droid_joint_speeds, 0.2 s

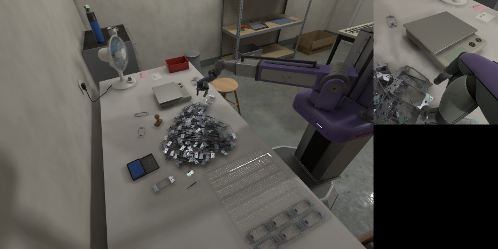R joints 44 87 100 22 -55 13, 601 -407 93, 30 40 -87, 60 -79 -15, 24, tips 15 18 122, 15 78 123, 6 37 87, -9 31 79, -18 32 70. Torso joints 554. Base. Camera 892 629 819, -12 -73 -68, -97 24 -9

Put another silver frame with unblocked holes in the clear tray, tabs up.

[-0.06, -0.41, -0.052, 0.50, 0.76, -0.10, 0.75, 0.000, 0.000, 0.000, 0.000, 0.000, 0.000, 0.000, 0.000, 0.000, 0.000, 0.000, 0.000, 0.000, 0.000, 0.000, 0.000, 0.000, 0.000, 0.00]
